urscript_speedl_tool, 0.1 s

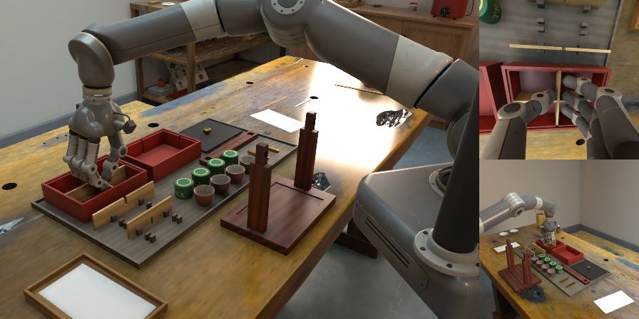R -296 499 847, -6 99 -9, -56 -11 -82, 11, tips 0 -18 176, 30 16 178, 0 16 178, -30 16 178. Base. Camera 567, 2 47 88, 100 -4 0

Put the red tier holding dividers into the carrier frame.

speedl(in_tool([-0.005, 0.009, -0.088, 0.00, -0.03, 0.28]), a=5)
rq_move(218)
set_thumb([0.000, -0.064, 0.000])
set_index([0.000, 0.064, 0.000])
set_middle([0.000, 0.064, 0.000])
set_ring([0.000, 0.064, 0.000])
set_base([0.000, 0.000, 0.00])
